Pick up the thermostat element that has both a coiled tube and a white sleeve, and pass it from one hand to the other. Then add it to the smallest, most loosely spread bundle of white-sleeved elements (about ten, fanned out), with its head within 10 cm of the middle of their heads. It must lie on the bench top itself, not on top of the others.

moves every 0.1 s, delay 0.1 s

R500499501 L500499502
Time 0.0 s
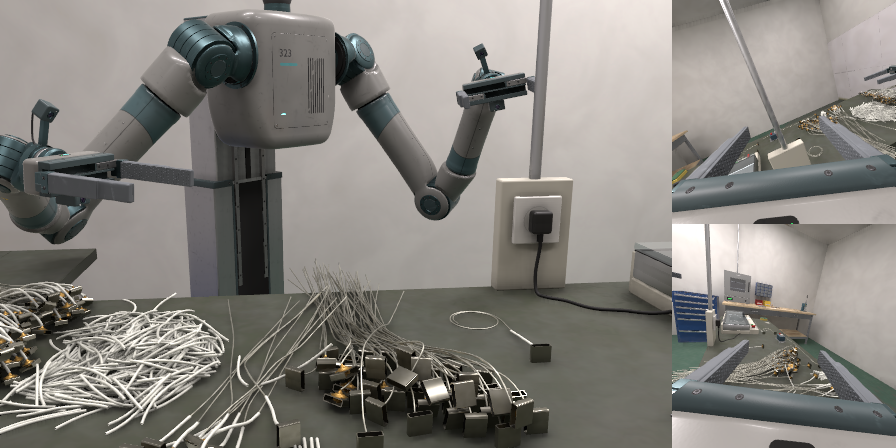C513 R442532458594507468468499405128e360560555 L580505558488507401403519514128e567573662

R500499501492499503500 L498501500501500500500
R500499501479498507500 L494503497502499501500
R500498502463497512500 L486509490505498501500
R500498502449497517500 L477516482508496502500
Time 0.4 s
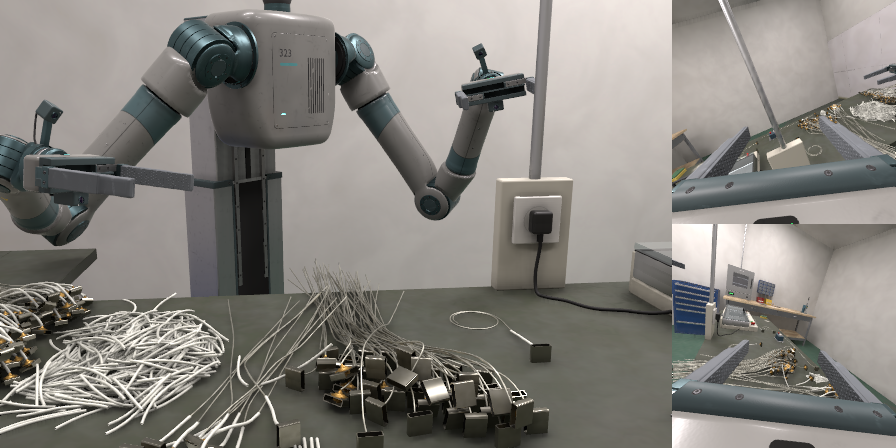C513 R442532458595507468470478407128e363563555 L579506557489509401403518513128e566573661

R500499502439496520500 L467524474512494503500
R500499501435495522500 L460529469515493505500
R499499501433495523500 L456532466517493505500e480502452
R499499501433495523500 L454533465518492505500
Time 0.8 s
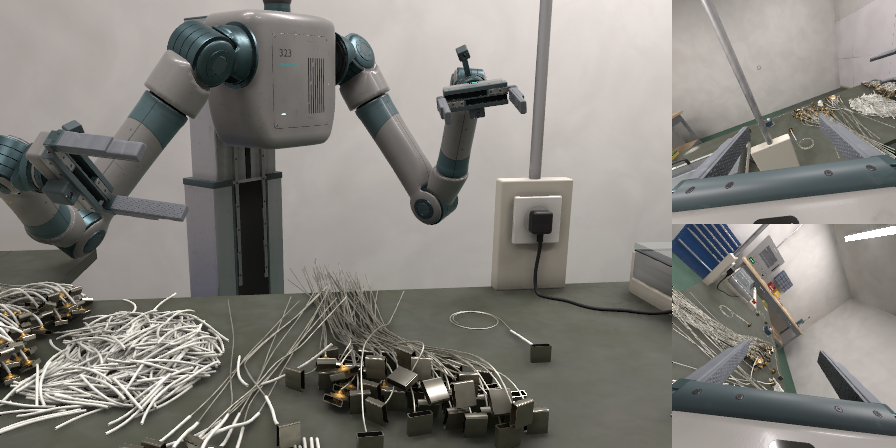C513 R442532458594507468485423439128e369567554 L568514548494522403401513509128e563574653

R500499501433495523500 L454533465518492505500
R500498501433495523500 L453533466518492505500
R500498502433495523500 L454533467518493505500e482491453
R500499502433495523500 L454532467518493505500e499483459
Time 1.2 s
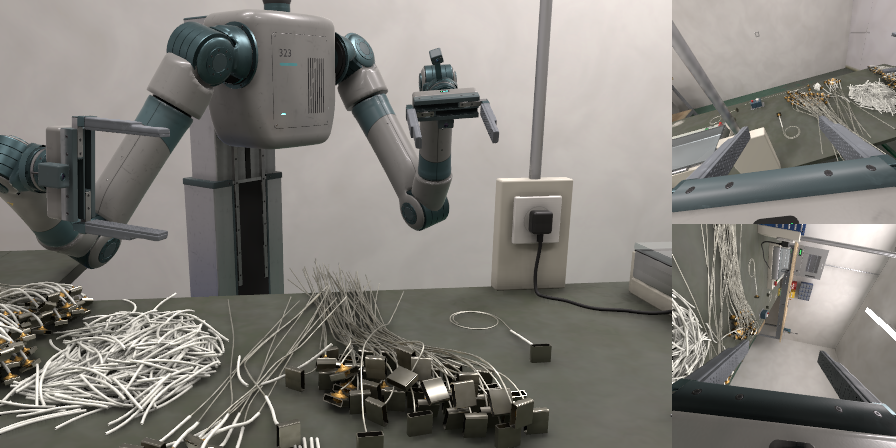C513 R442532458594507468511401512128e377572551 L553526536501542409400506502128e554574636

R500499502433495523500 L458533466517493505500e514476467
R500499501433495523500 L465535465515492504472e523472471
R501498501433495523500 L478537462513492503500e528470477
R500499501433495523500 L491539460509492503500e531470484
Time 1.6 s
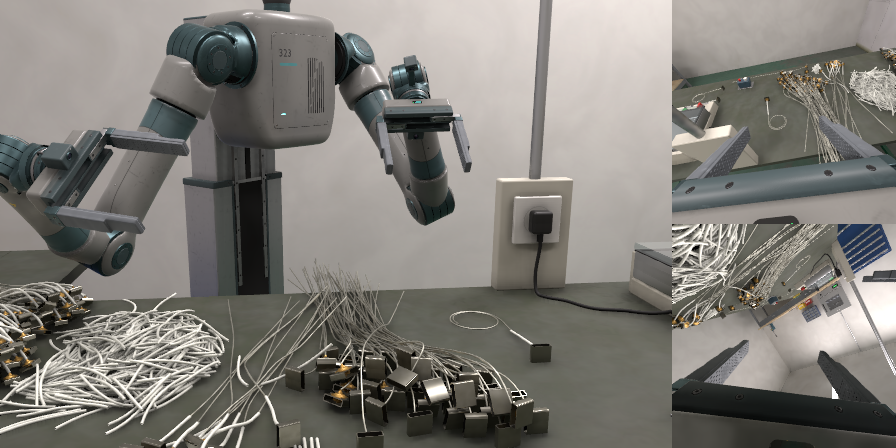C513 R442532458594507468531444577128e384575549 L539537523506558419400501493113e556568624

R500498502433495523500 L505540458506492502500e524476489
R500498502432495523500 L515541456504491502500e510487491
R500499502432495523500 L521541455503491501500e504490489
R500499502433495523500 L523542453502491501500e508484487
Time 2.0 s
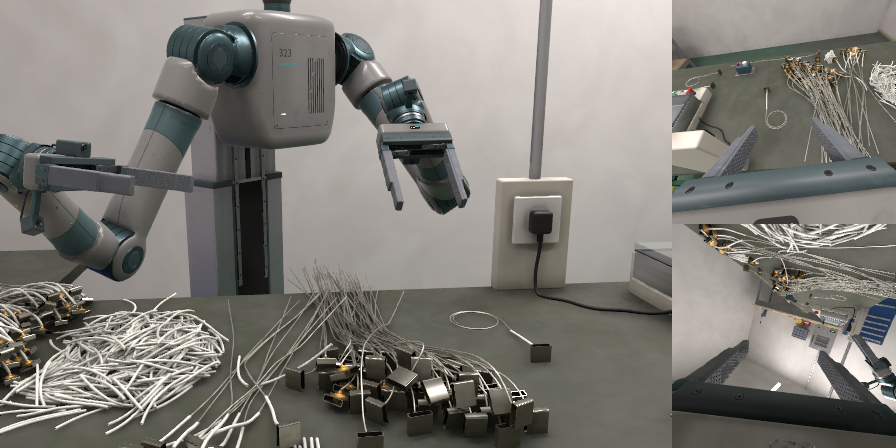C513 R442532458594507468530524592128e390577547 L541551508513565425402500483100e564560618

R499499501433495523500 L524542452502491501500e515476484
R500498501433495523500 L524542453501491501500e515472480
R500499501433495523500 L523539456501492501500e510473478
R500499502433495522500 L521536460501492501500e504476477
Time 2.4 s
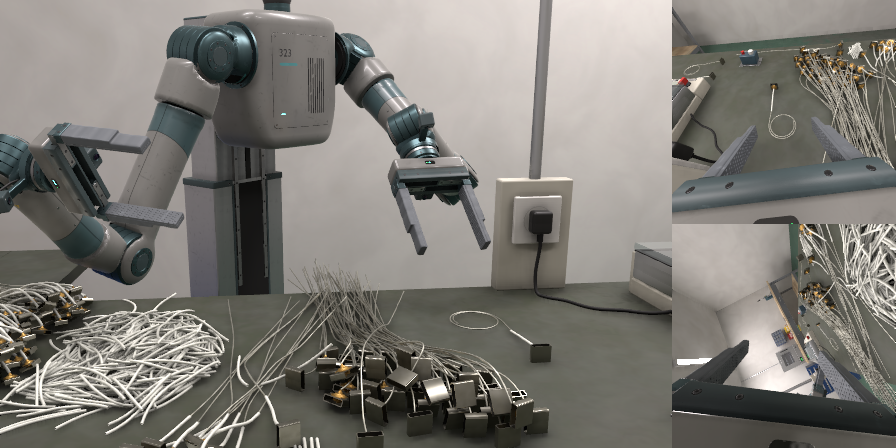C513 R442532458594508468509587548128e395579545 L548566492521567429404500472100e567553613

R500498502440495520500 L517528468501494501500e499481479
R500498502451496516500 L513520478500496501500e497487484
R500498501468497511500 L508511487500498500500e498492490
R500499502483499506500
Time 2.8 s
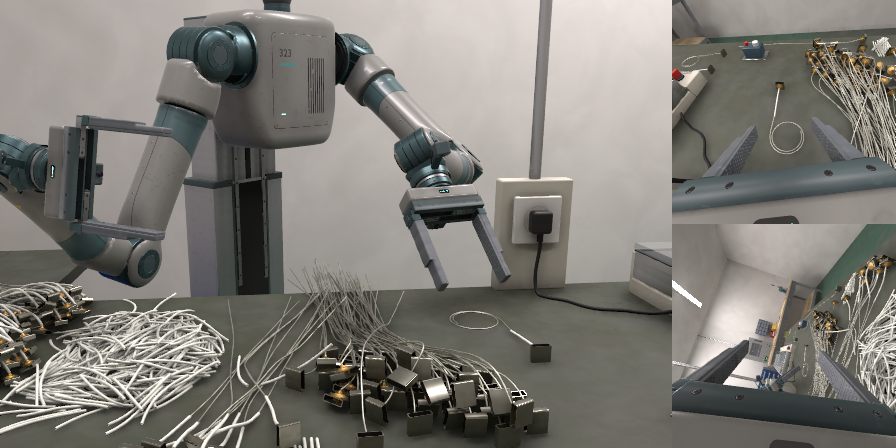C513 R442532458594507468487598483128e399580543 L554575481526568431406500465100e567546606

hold
hold
hold
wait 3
R500498502 L500498502
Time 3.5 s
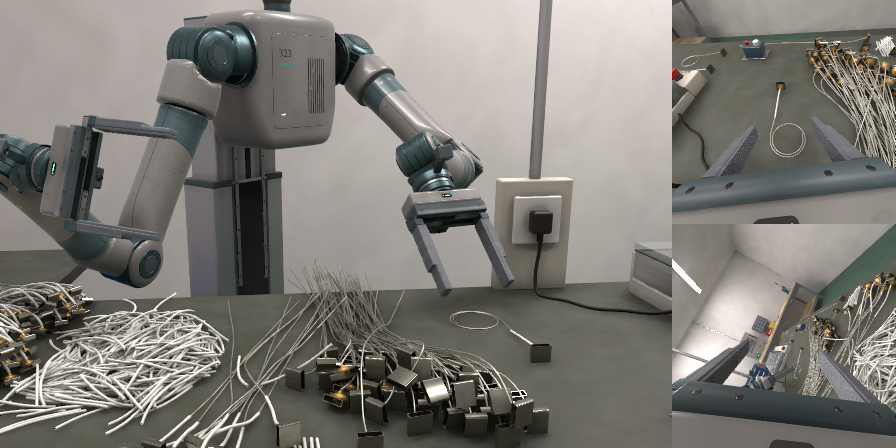C513 R442532458594507468484595474128e399580543 L554576480526568431406500465100e567545605

hold
R500498503
hold
R499498502
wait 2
L500501501
L500504500500499501500
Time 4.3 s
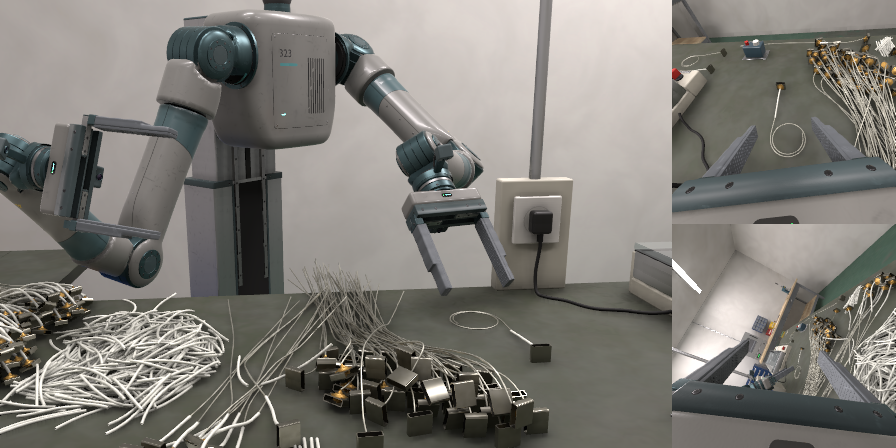C513 R442531458594507468484595474128e399580543 L554576480526568431406500465100e567545605

L499511499e499498498
L499518498e501496497
L499522498500499500500e502495497
L500522498e501496497
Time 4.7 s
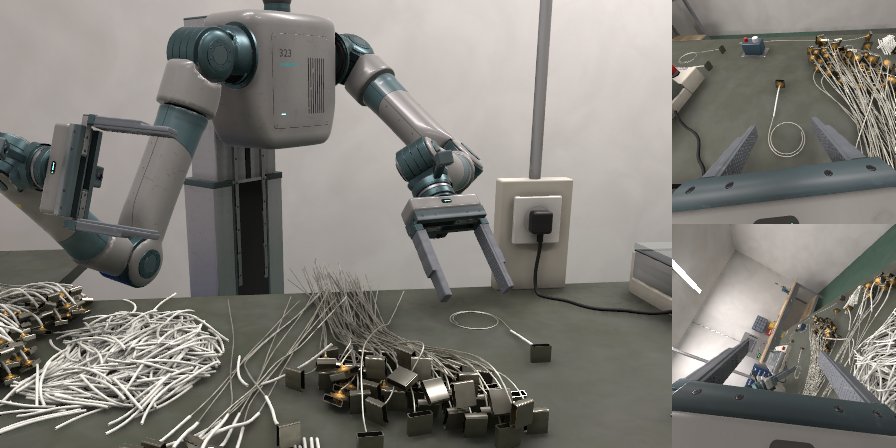C513 R442531458594507468484595474128e399580543 L554579480526568432407500464100e567545604

L500518499e501496497
L500514500e501497498
L500510501e500498499
L500506502e500499499
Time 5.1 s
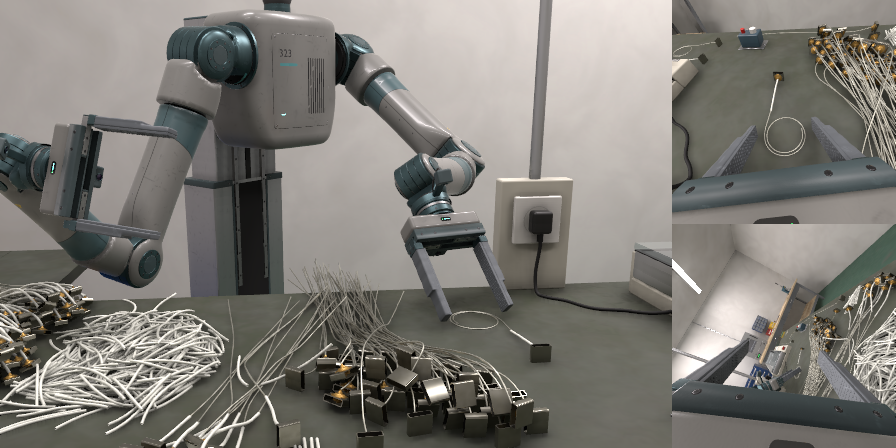C513 R442531458594507468484595474128e399580543 L554586479527568432407500463100e568544604

L500503502e500499499
hold
hold
L500503502500500500494
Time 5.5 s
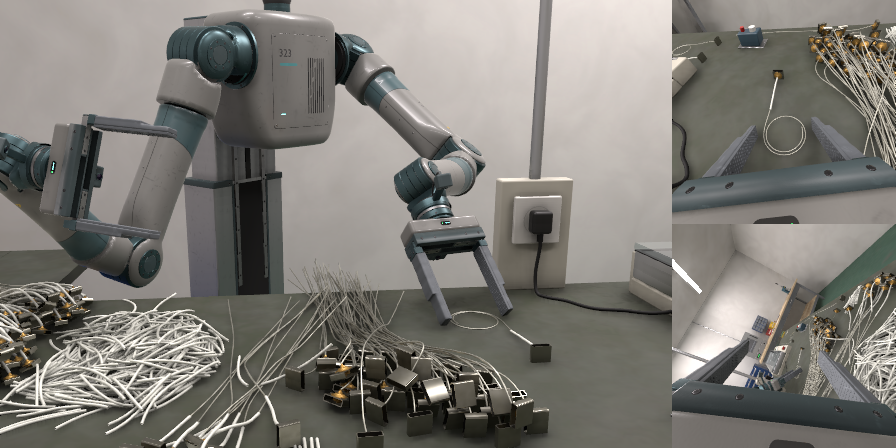C513 R442531458594507468484595474128e399580543 L554587479527568432407500464100e568543604

hold
hold
L500503502501500501494
hold
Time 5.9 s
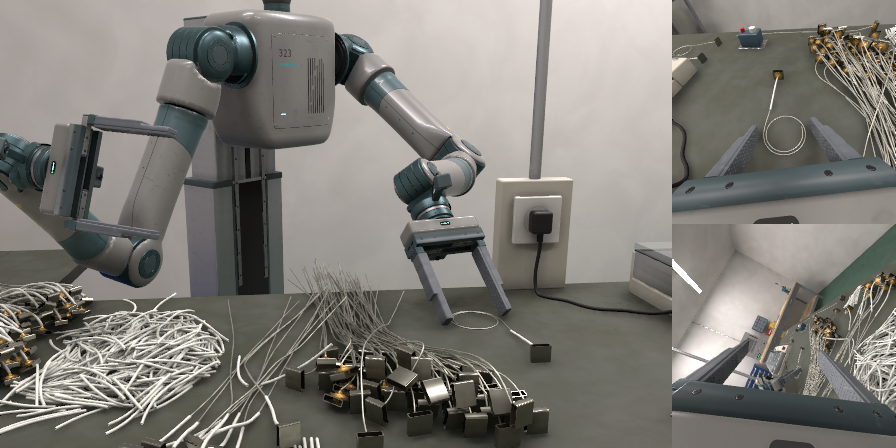C513 R442531458594507468484595474128e399580543 L554587479527567431407500464090e568543604

L500503501501500501494
hold
L500503501501500501494
hold
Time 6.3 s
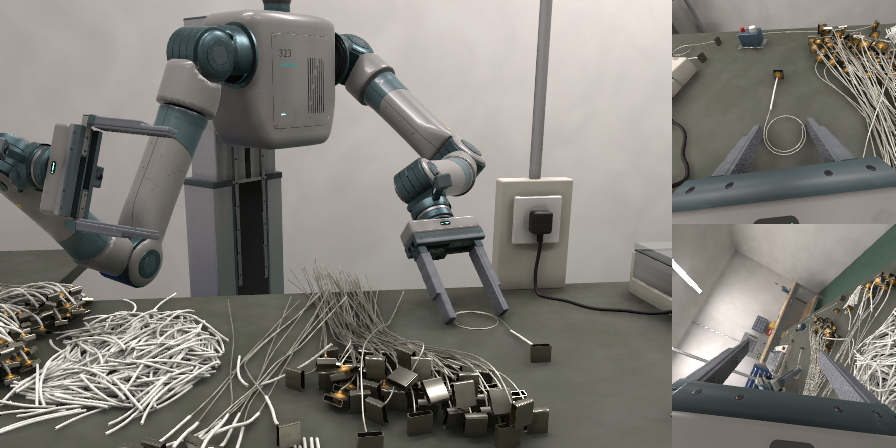C513 R442531458594507468484595474128e399580543 L554587479527568431407500464084e568543604

L500503501500499500494
hold
L500503501500500501494
L500503501501500501500
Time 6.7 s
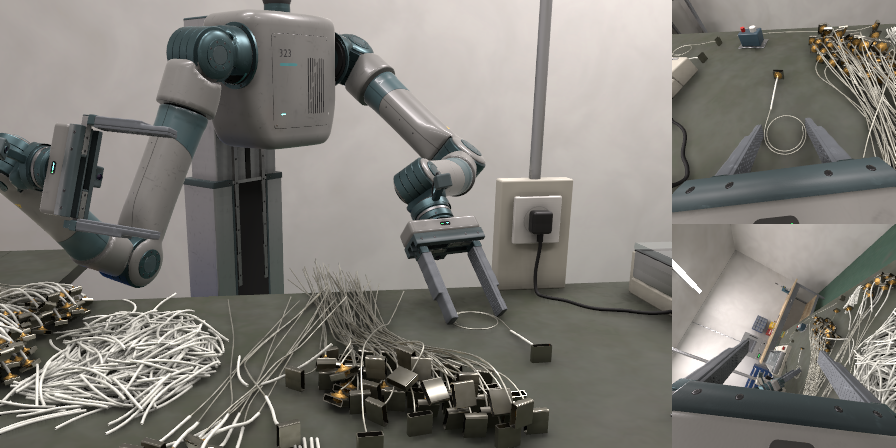C513 R442531458594507468484595474128e399580543 L554587479527568431407500463078e568543604

hold
hold
R501499501500500500460 L500502501
R501498502499499501460 L500499501
R502496504498498502460 L499495501
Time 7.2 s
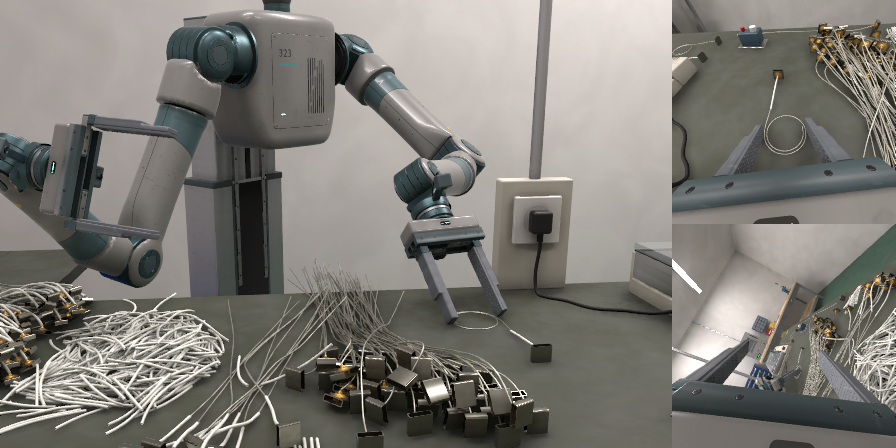C513 R442531458594507468484595474128e399580543 L554587479527568432407500463078e568543604

R503493508495496503500 L499485501
R504489511493494505500 L498475502500502500500
R505486515491492507500 L495466503500505500500
R506484517490491508460 L490462505500509501500
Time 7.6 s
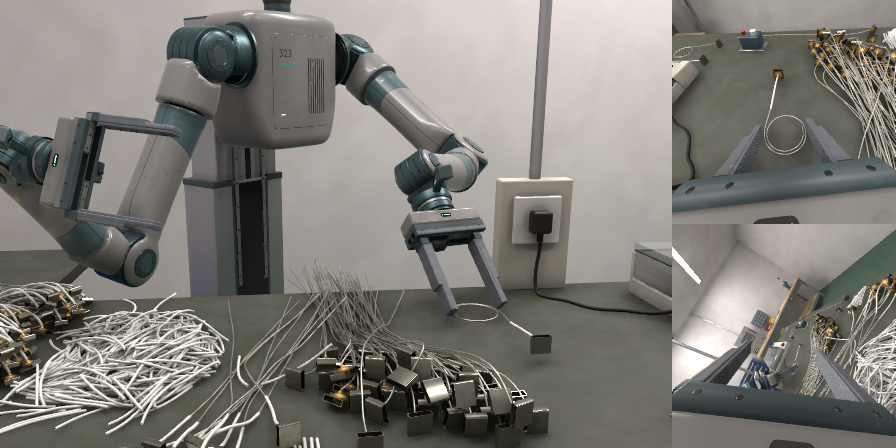C513 R443529460595510472481593468104e398579541 L554583479526568432407500464078e569542603

R507483518489490509461 L484462506501513501500
R507483517488490509500 L479463507501518502500
R507482517488489509500 L476465509501521502500
R506483517488489509500 L474465510501522502500
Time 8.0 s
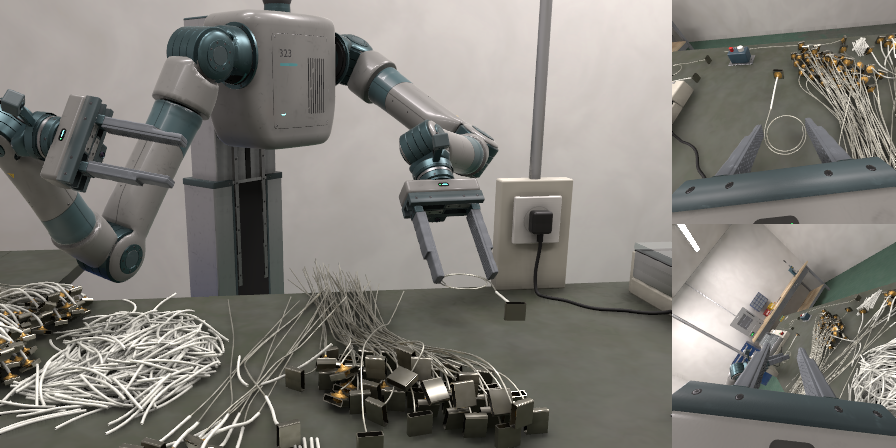C513 R446523466597518482476584452050e392574535 L547569481511570429402498482078e577534605

R506483517489489509500 L473465511501523502500e522472504
R506483517489490509500 L472464511501524503500
R506483517489490509500 L473465511501524503500
R506483517488490508500e481480484 L473465512501524503500
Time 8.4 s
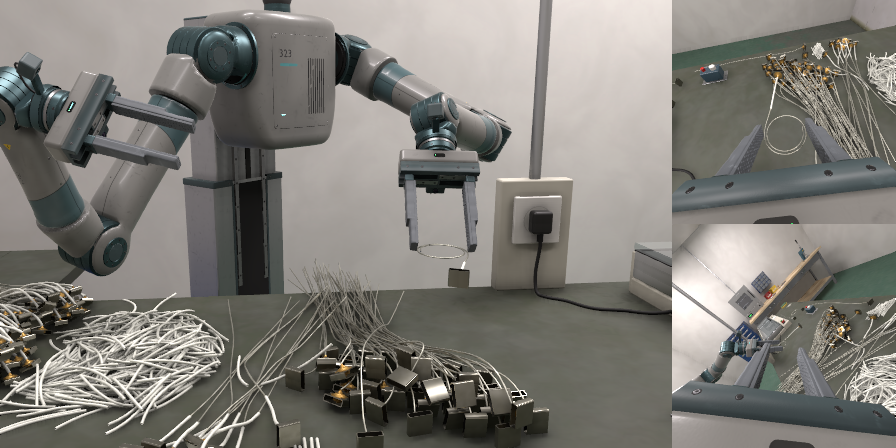C513 R448519471596525490474576440050e388569530 L540559484493570429400497506078e582527606

R506483517488490509500e474476487 L473465512501524502500
R506483518488489509500e475474486 L473465512501524502500
R505484518488489509500e481475482 L473465512501523502500
R505484517489489509500 L474466513501523503500
